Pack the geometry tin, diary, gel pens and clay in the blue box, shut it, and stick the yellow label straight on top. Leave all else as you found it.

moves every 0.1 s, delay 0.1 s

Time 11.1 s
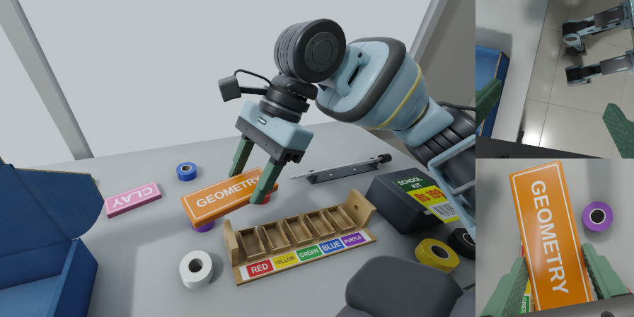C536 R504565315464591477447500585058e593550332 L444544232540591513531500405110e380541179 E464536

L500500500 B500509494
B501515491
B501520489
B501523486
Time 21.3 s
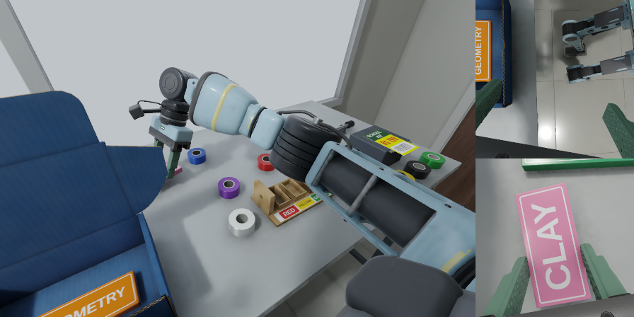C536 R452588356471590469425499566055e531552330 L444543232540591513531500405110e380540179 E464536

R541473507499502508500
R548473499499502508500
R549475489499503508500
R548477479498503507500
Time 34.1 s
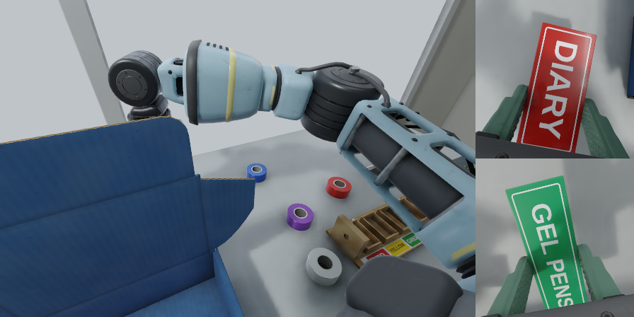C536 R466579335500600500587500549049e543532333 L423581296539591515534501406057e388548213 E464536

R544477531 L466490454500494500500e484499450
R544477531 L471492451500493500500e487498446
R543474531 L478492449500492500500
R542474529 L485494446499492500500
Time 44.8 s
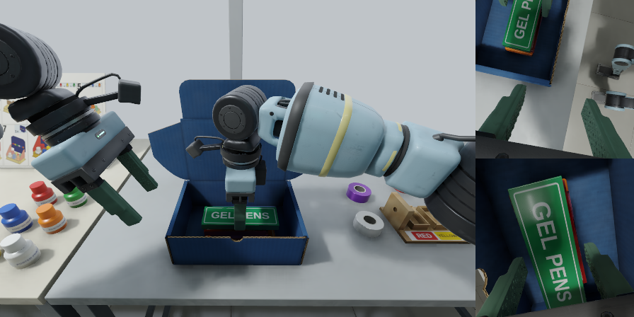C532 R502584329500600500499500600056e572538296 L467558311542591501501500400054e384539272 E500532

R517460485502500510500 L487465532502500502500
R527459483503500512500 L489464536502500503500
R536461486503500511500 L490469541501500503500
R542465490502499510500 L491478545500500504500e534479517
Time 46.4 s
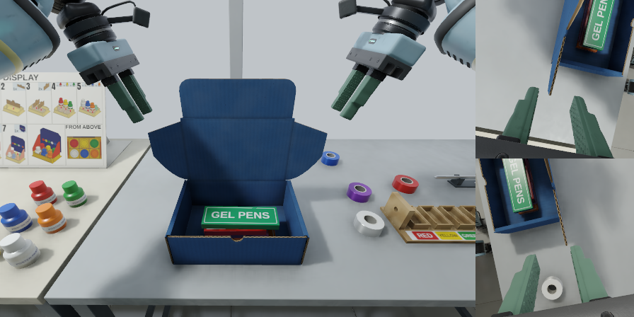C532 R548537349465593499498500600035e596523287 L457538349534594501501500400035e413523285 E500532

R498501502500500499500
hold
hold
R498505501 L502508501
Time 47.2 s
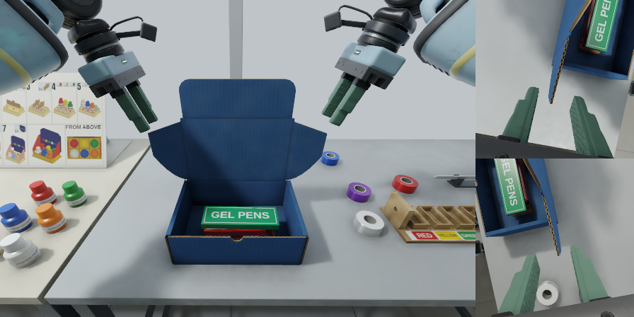C532 R545543351466594500498500600035e594525289 L459545350534594501501500400035e411527286 E500532

R491526501 L508521501
R493519501 L504511500
R495513500
R497506500
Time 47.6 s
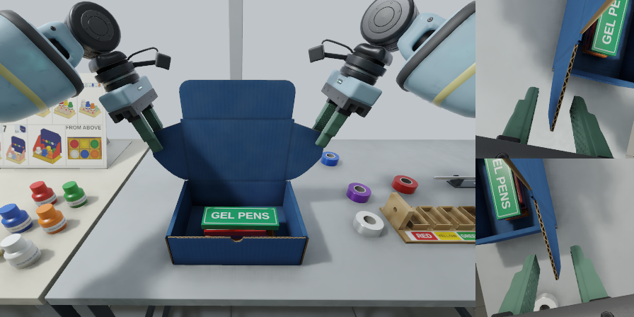C532 R542554352466594499498500600035e596532289 L463555350534594501501500400035e410532287 E500532

hold
hold
R500500500500500500465 L500500500500500500465
hold
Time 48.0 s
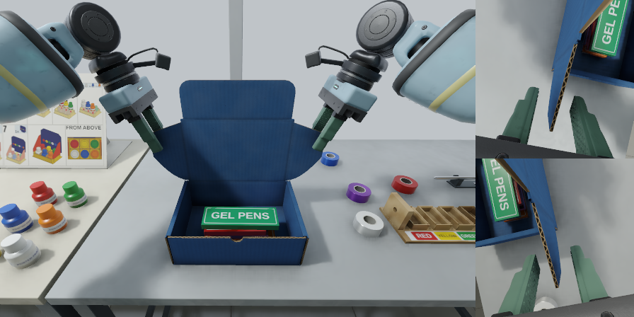C532 R541556352466594499498500600035e596533290 L463555350534594501501500400035e410532287 E500532

hold
hold
hold
hold
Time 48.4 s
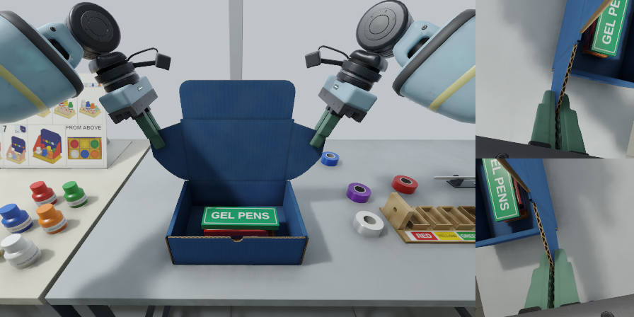C532 R541556352466594499498500600002e596533290 L463555351534594501501500400002e410532287 E500532

hold
hold
R500500497500509500504 L500500497500492500504
R499500493500518500500 L501499493500483500500
R498500490500527500500 L503499489500473500500e478499490
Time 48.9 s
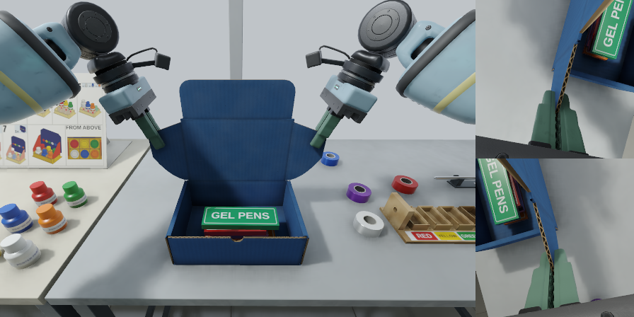C532 R541556351466594503507500600002e597533289 L463555350534594504510500400002e408533286 E500532

R496500487499535500500 L505499487500465500500e478496489
R493500486499539500500 L507499486499461500500e483495490
R491500487499540499500 L509499487499460500500e491491493
R489500488499540499500 L511499488500460500500
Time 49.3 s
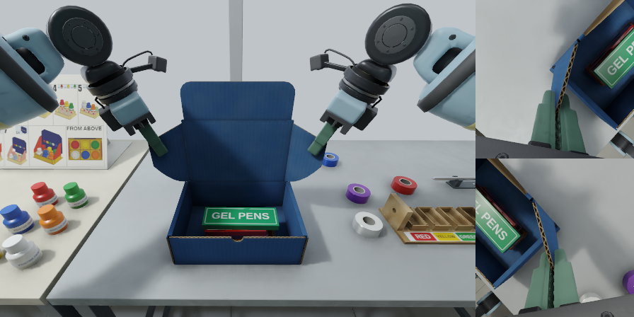C532 R539557345471594520557500582002e607533285 L465555344528594521559500419002e399533282 E500532

R488501489500540500500e496486499 L512499489501461500500
R487501491501540500500 L514499491501461500500
R486502491502540501500 L514500491502460499500
R486504491506539502500 L514503490507461498500e515487504
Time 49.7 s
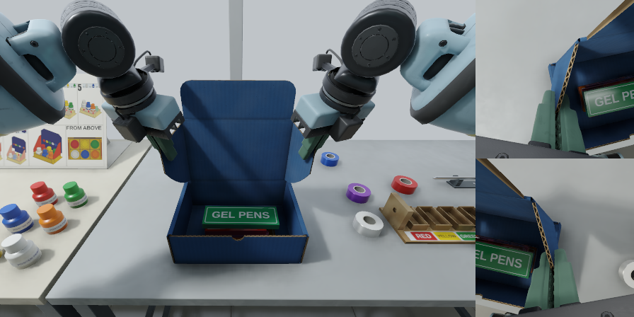C532 R533556341488593535594499535002e605528284 L471555340511593535595501467002e400527281 E500532

R487507489511536503500 L514505489512464497500e513489503
R491512485520528504500 L510510484520472496500e503495500
R495518481528518503500 L506516480528482496500e495502498
R499523481531510502500 L502521479532491497500e493508499
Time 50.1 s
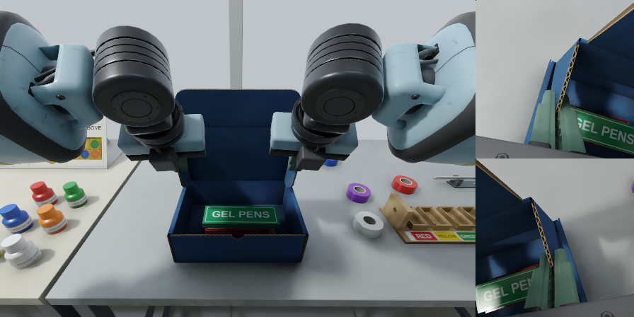C532 R528560334503581559599503490003e601525286 L476559333495581559599497513003e405524282 E500532

R501525482531504500500 L500523481531497499500
R502521487524502500500 L499518487524499499500
R502515493515502500500 L499513492515499499500
R502508497507502500500 L499506496507499499500
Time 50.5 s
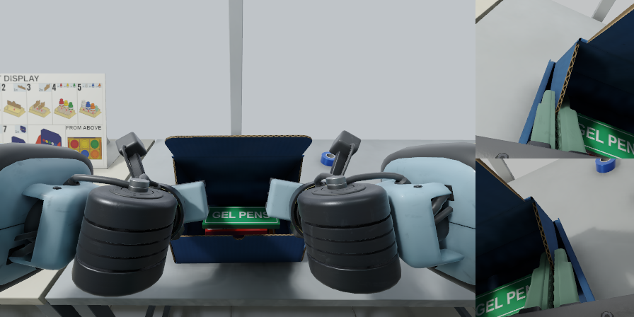C532 R527568327503551586599511489002e602530286 L477568326493550586598490514002e403528283 E500532

hold
hold
hold
R500500500500500500500
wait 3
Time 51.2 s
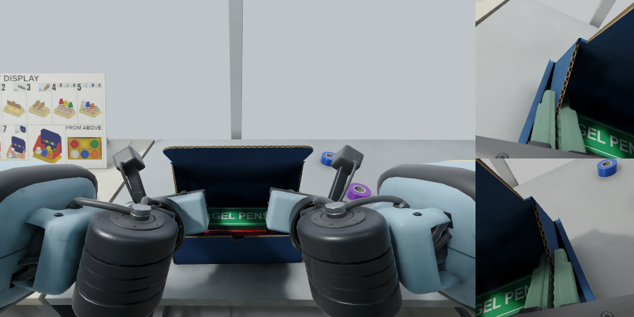C532 R527569326503547588599512490002e602532287 L477569326493547588598489514002e404530284 E500532

R500500500500500500500
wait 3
R500500500500500500522
hold
hold
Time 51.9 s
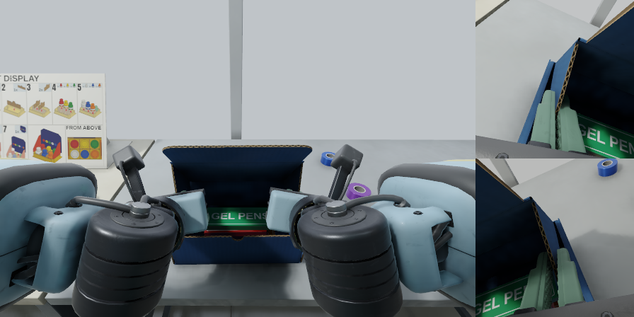C532 R527569326503548588599512491015e602532287 L476569326493548588598489514002e404530284 E500532

hold
hold
R501498497499501500500
R502494492497501499500
R502488485495498498500
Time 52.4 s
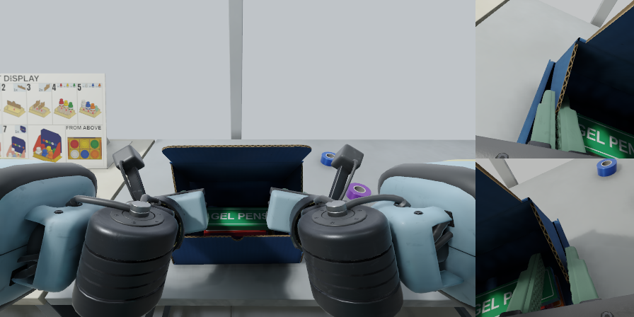C532 R527569326503548588599512490024e602532287 L476569326493548587598489514002e404530283 E500532

R503482476492495498530
R508481475489495507500e526490483
R515484479486496520500e548501470
R522488484481497530500
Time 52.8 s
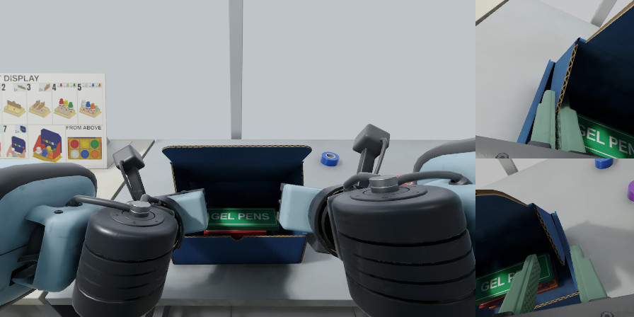C532 R530562317498558581599513494041e608527283 L476569326493548587598489514002e404530284 E500532

R524490487475499537500
R521491491472501541500
R517491494472503542500e541525451
R513491498473504543500e530521455
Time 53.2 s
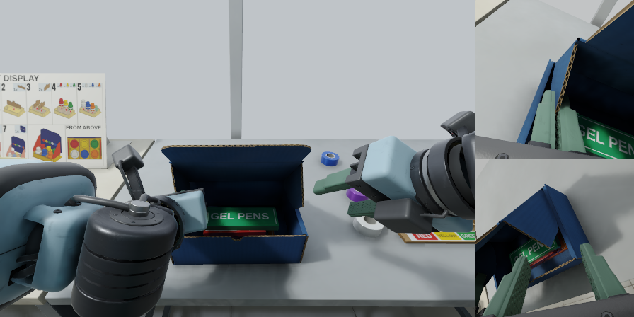C532 R539557311462573556581556482054e633537263 L476568326493548587598489514002e404530283 E500532

R510491502473504543500
R506490506475501542500
R501489509478498540500
R498488511481495538500
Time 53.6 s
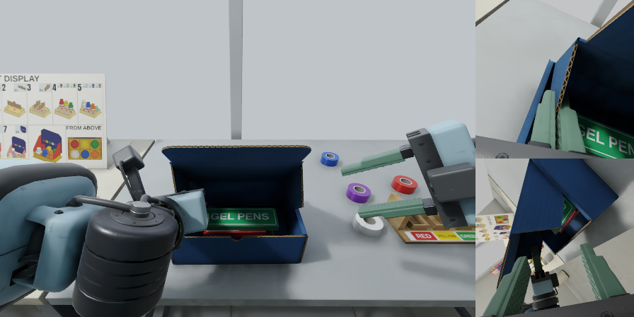C532 R543553312421554531534579449054e643546247 L476569326493548587598489514002e404530284 E500532

R496487512485490535500
R494487512489486532500
R492486509491481529500e478539531
R489486506493478525500e467545538
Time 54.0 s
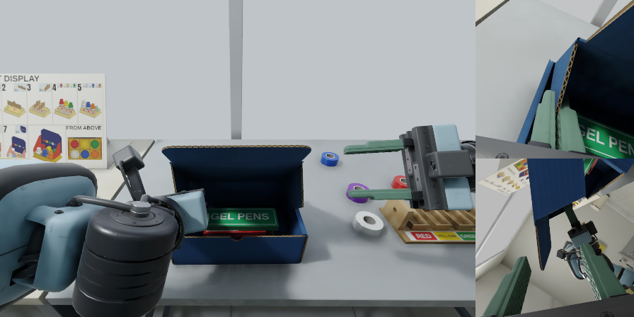C532 R542548317401511510502572431054e641558251 L476569326493548587598489514002e404530284 E500532

R482490502496484515500e468539531
R474495498498493506500e476526520
R469496496e480519515
R469496496e480517514
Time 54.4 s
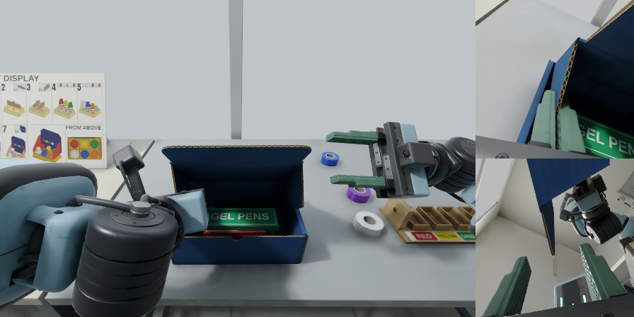C532 R534543318402487487501567426054e628574263 L476569326493548588598489514002e404530283 E500532

R474497497e482514511
R480498498500500500460e485511509
R489498498500500500460e491506505
R496500499500500499460e497502502
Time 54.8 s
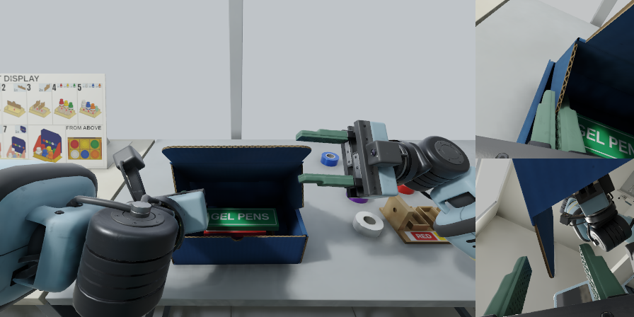C532 R523542317402487487501567426046e620580268 L476569326493548587598489514002e404530284 E500532

R500500500500500500468
hold
hold
hold
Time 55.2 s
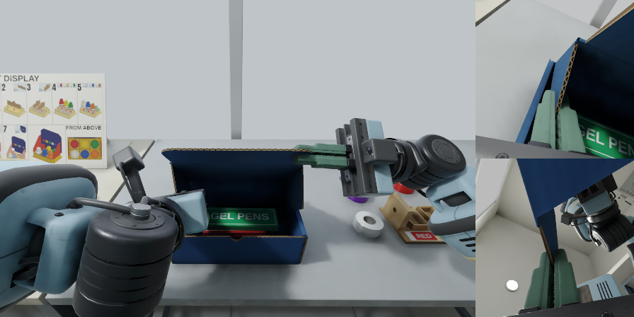C532 R522541317402487487501567426002e619581269 L476569326493547588598489514002e404530284 E500532

hold
L500499500500500500522
R500502500499500499504
hold
hold
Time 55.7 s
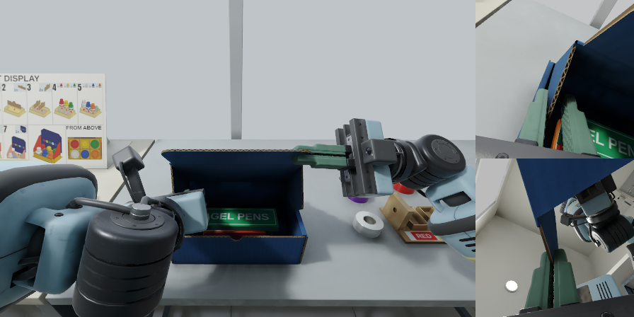C532 R522541317402487487501567426002e619581269 L476568326493547588598489514024e404530284 E500532

L500499498499500500500
L500495493497501500500
L500488485495503501500
R501501501500501500500 L498482477492505503500
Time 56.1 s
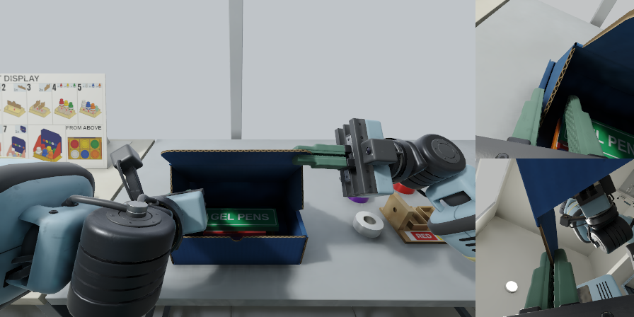C532 R522541317402487487502567426002e619581269 L476567325493549587598489514024e403529283 E500532

R501503499503501500500 L493482473489507506540e486479486
R501505497508501500500e496510498 L484487471484510511540e479480481
R501509494516500500500e492515498 L481492472479514515540
R500514491527500500500 L484497473473518517500
